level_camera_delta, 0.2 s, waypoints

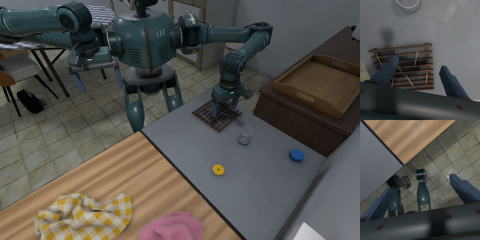R -266 345 500, 0 100 0, -97 0 -25, 110. L 173 498 542, 1 100 0, -92 1 -39, 80. Base. Camera 602, -1 71 70, 100 1 0

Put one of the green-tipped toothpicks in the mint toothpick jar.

L500526500499500501460 B500500500
